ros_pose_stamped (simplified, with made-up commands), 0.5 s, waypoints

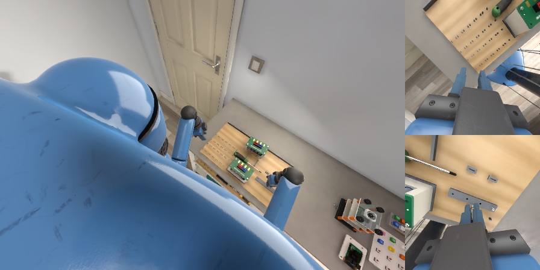R 424 -165 64, 0 0 -100, 54 -84 0, 8. L 377 293 155, 20 -26 -95, -78 -62 0, 30. Base. Camera 79 43 874, 36 32 -88, 66 -75 0
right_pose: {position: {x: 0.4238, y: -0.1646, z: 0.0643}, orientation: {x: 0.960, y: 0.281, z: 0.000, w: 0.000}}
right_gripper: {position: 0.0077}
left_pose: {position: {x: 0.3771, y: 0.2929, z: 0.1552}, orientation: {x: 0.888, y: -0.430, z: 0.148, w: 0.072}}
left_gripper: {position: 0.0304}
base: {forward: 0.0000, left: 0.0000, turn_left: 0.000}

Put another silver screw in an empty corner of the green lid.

right_pose: {position: {x: 0.4207, y: -0.1235, z: 0.0861}, orientation: {x: 0.704, y: 0.710, z: 0.000, w: 0.002}}
right_gripper: {position: 0.0000}
left_pose: {position: {x: 0.3774, y: 0.2933, z: 0.1551}, orientation: {x: 0.889, y: -0.428, z: 0.147, w: 0.073}}
base: {forward: -0.0003, left: -0.0002, turn_left: 0.000}
